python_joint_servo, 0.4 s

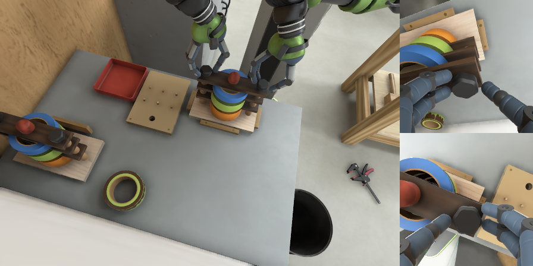R joints -10 -3 105 42 -111 59, 426 -68 1010, 21 18 -96, 74 -67 3, 38, tips 0 -28 145, 12 27 147, -12 27 147. L joints -40 -14 115 -41 -111 -58, 366 95 1013, 27 -4 -96, 4 100 -3, 37, tips 0 28 145, 12 -26 146, -12 -27 146. Torso joints 832. Base. Camera 820 149 1521, -38 -20 -91, -58 82 6
right.servo_j([-0.182, -0.061, 1.827, 0.725, -1.930, 1.022])
right.gripper.move(0.038)
right.move_thumb(0.000, -0.028, 0.145)
right.move_index(0.012, 0.027, 0.147)
right.move_middle(-0.012, 0.027, 0.147)
left.servo_j([-0.705, -0.239, 2.002, -0.723, -1.941, -1.010])
left.gripper.move(0.037)
left.move_thumb(0.000, 0.028, 0.145)
left.move_index(0.012, -0.026, 0.146)
left.move_middle(-0.012, -0.027, 0.146)
torso.move(0.832)
base.move(0.000, 0.000, 0.000)

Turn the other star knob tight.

right.servo_j([-0.182, -0.061, 1.828, 0.724, -1.929, 1.024])
right.move_thumb(0.000, -0.027, 0.145)
left.servo_j([-0.701, -0.235, 1.995, -0.722, -1.936, -1.010])
left.move_thumb(0.000, 0.028, 0.146)
left.move_middle(-0.012, -0.026, 0.146)
